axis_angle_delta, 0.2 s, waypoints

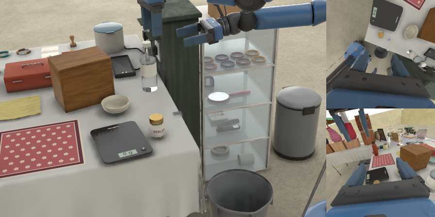R 639 169 324, 70 71 -14, 71 -70 0, 86. L 671 304 395, 0 0 -100, 85 -53 0, 62. Camera -120 1439 899, 49 -72 -50, -84 -53 -5

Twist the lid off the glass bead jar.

right position: 0.0 0.0 -0.1; rotation: -0.77 -0.55 0.31 0.2
left position: 0.0 0.0 -0.1; rotation: 0.03 -0.37 0.93 0.1
